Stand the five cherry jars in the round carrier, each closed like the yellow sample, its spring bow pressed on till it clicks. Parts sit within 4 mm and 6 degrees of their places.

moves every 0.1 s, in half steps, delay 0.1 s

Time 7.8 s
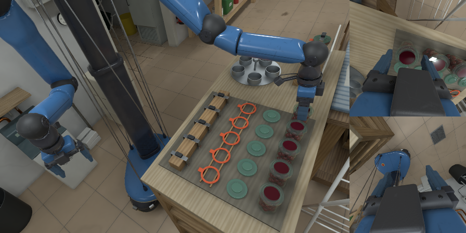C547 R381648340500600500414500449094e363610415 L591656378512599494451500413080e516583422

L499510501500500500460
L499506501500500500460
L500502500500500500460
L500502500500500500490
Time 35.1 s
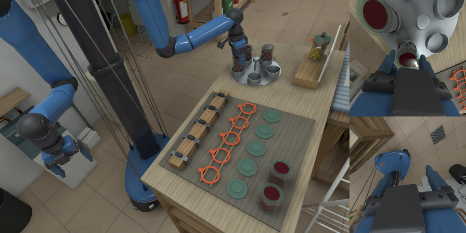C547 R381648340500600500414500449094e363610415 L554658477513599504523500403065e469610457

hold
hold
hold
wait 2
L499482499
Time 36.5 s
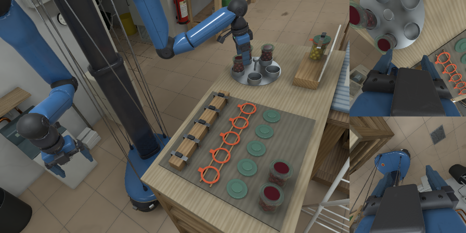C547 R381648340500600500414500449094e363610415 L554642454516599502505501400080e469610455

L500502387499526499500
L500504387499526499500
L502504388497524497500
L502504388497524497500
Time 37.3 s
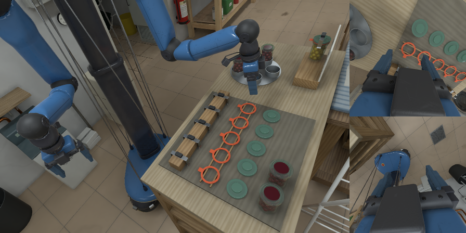C547 R381648340500600500414500449094e363610415 L553643405518598495468501405080e476609445

L500502387497526500500
L500502387499526499500
L500504387497524497500
L500504387497524497500
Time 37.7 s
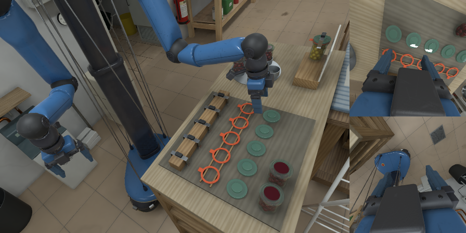C547 R381648340500600500414500449094e363610415 L553644380518598491451501413080e483606435

L500502387499526499500
L500502387499526499500
L500502387496526498500
L500502390496524498500
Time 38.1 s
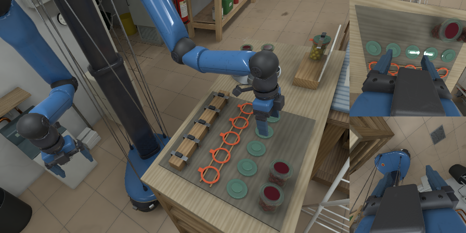C547 R381648340500600500414500449094e363610415 L553645356517598487435501424080e489599422

L499502391497524497500
L500502401497522497500
L499502415497520500500
L500506439497514500500
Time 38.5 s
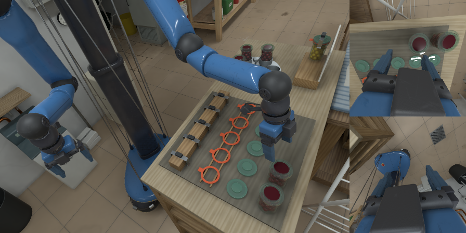C547 R381648340500600500414500449094e363610415 L552645335516597483424501435080e495588406

L500510462497508500500
L500512483
L502508496
hold
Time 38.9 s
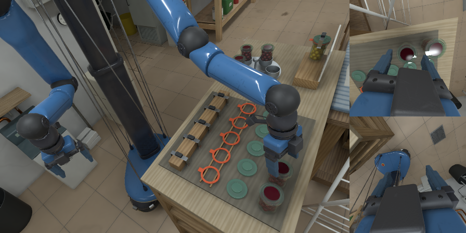C547 R381648340500600500414500449094e363610415 L552647323514597481419500442080e498580399

hold
hold
L500514500
L501530501
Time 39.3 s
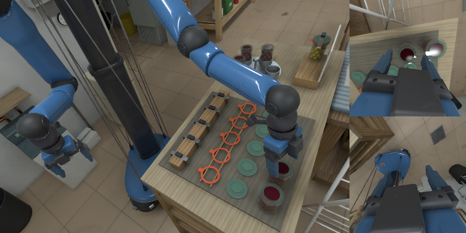C547 R381648340500600500414500449094e363610415 L552648323514597480419500442080e498580399

L501534501
L500530500
L500522500
L500516500499502499460
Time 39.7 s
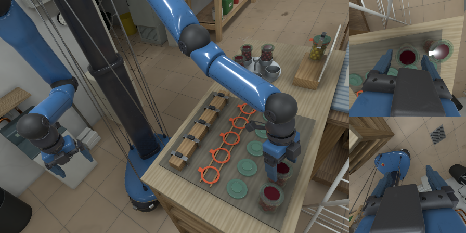C547 R381648340500600500414500449094e363610415 L552655323514597480419500442080e500578398

L500512500501502499460
L499508501500500500460
L500502500
hold
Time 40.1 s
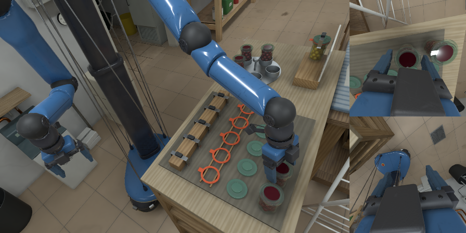C547 R381648340500600500414500449094e363610415 L552658323514597480418500443080e500577397

L500500500500500500460
L500500500500500500490
L500500500500500500490
L500500500500500500490
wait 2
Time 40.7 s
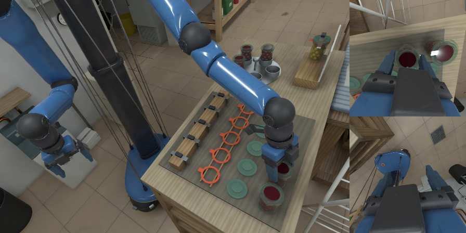C547 R381648340500600500414500449094e363610415 L552658323514597480418500443065e500577397

hold
L501482504500498500500
L504464513
L513452537500492500500
L519448567500486500500
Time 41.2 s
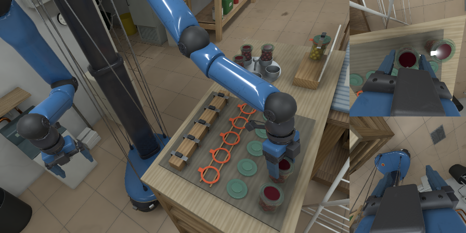C547 R381648340500600500414500449094e363610415 L553655324514597480419500442065e499580399

L524462593500482500500
L528480605500478500500
L532494610500476500500
L534498608500478500500
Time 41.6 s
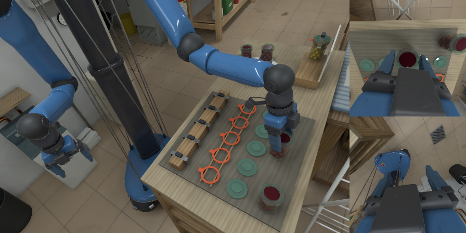C547 R381648340500600500414500449094e363610415 L558647342517597482427500432065e496592413

L531498608501478499500
L532498610501476499500
L532498610500476500500
L531498611500478500500
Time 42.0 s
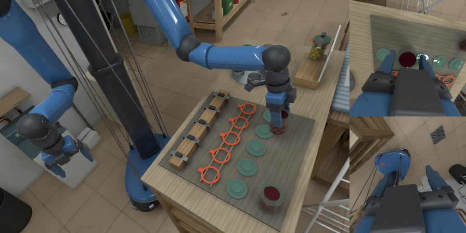C547 R381648340500600500414500449094e363610415 L565647366520597485440500420065e493599426

L531498611500478500500
L531498608501476499500
L531498608501476499500
L531498608500478500500
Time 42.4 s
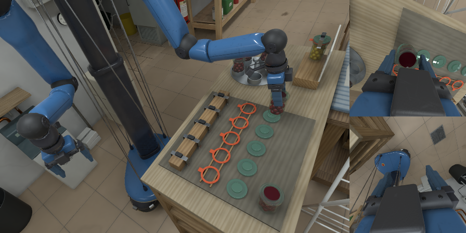C547 R381648340500600500414500449094e363610415 L573647393522597489457500410065e491603436

L531498608500478500500
L531496608503478500500
L528496608503478500500
L528498608500476500500
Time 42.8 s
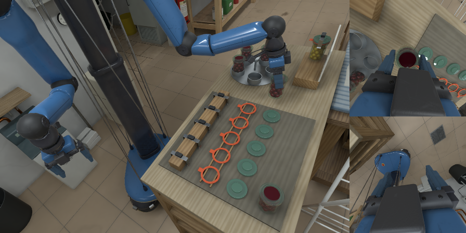C547 R381648340500600500414500449094e363610415 L580647417523597494473500404065e492604444

L530498610500476500500
L531496608500478500500
L530496607501478499500
L530498607501478499500
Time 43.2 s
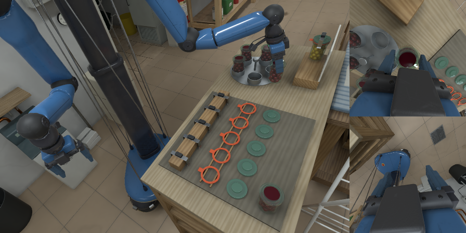C547 R381648340500600500414500449094e363610415 L586647438524597497488500401065e494604450

L527498596500480500500
L523498583500482500500
L517500561501486499500
L509504541501492499500
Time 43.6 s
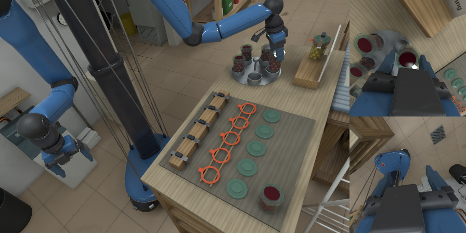C547 R381648340500600500414500449094e363610415 L593647461524597501505500400065e499601456

L505504520500496500500
L501504504
L499502499
hold
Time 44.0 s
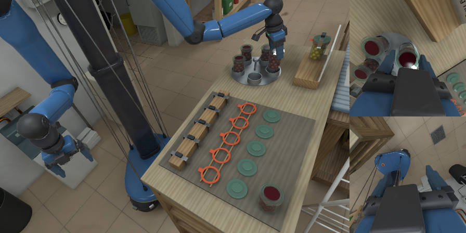C547 R381648340500600500414500449094e363610415 L594649465524597502508500400065e501601458

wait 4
L499496499
hold
hold
L497512500
L497528500
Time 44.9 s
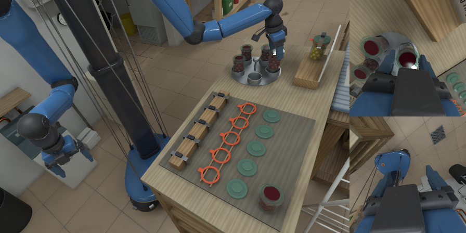C547 R381648340500600500414500449094e363610415 L594649465524597502507500400065e501601458

L497536500
L500532500
L500522500
L497510500
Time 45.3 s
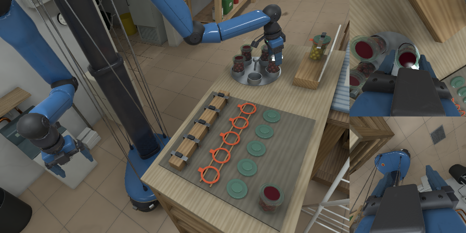C547 R381648340500600500414500449094e363610415 L594657465524597502507500400065e500601458

L497502500
hold
hold
L500500500500500500515
hold
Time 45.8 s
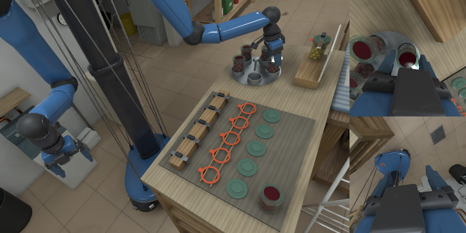C547 R381648340500600500414500449094e363610415 L594658465524597502507500400065e500601458

hold
hold
hold
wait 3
L499482499
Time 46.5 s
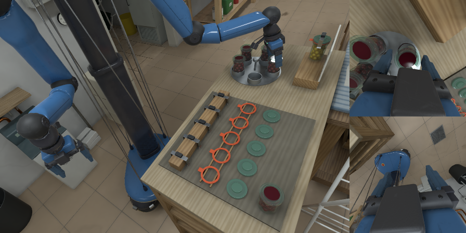C547 R381648340500600500414500449094e363610415 L594658465524597502507500400080e500601458

L499460493
L492438474501506499500
L484428451500512497500
L474440426500516497500
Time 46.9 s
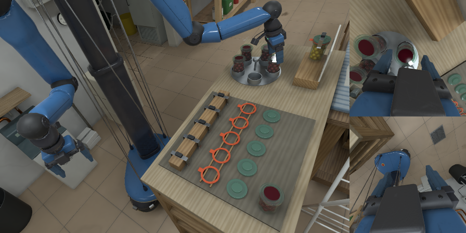C547 R381648340500600500414500449094e363610415 L593650462525597502506500400080e499602457

L469460406500518497500
L466480394500520497500
L465494393500522497500
L466500392497524497500
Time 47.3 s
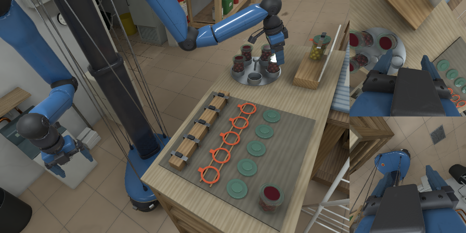C547 R381648340500600500414500449094e363610415 L588641446527596499494501400080e494604451

L466502392497522497500
L465504393499522496500
L465504393499522496500
L465502393497522497500
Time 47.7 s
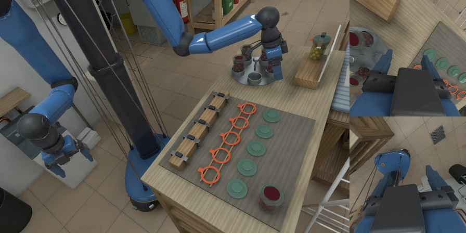C547 R381648340500600500414500449094e363610415 L579641419529595493475501403080e488606446

L463502392497524497500
L463504392497524497500
L465504393497522497500
L466502392497522497500
